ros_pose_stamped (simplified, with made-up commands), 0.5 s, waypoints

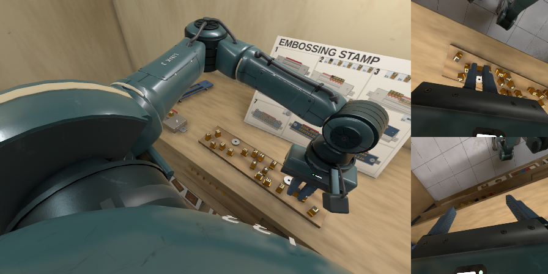R 260 -404 257, 0 0 -100, 0 100 0, 110. L 358 57 65, 0 0 -100, -32 95 0, 13. Base. Head 49 47. Camera 81 60 441, 45 52 -73, 76 -65 0
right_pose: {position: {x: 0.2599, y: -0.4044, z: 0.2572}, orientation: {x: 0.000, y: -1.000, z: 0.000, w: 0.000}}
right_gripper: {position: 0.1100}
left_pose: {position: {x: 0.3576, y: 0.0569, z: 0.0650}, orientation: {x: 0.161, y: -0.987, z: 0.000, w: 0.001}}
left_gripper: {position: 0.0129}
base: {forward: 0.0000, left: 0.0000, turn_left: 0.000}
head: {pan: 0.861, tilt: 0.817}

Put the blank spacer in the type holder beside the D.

right_pose: {position: {x: 0.2598, y: -0.4044, z: 0.2573}, orientation: {x: 0.000, y: -1.000, z: 0.000, w: 0.000}}
left_pose: {position: {x: 0.3412, y: 0.2236, z: 0.0819}, orientation: {x: -0.105, y: -0.995, z: -0.003, w: 0.002}}
left_gripper: {position: 0.0000}
base: {forward: -0.0001, left: 0.0001, turn_left: 0.000}
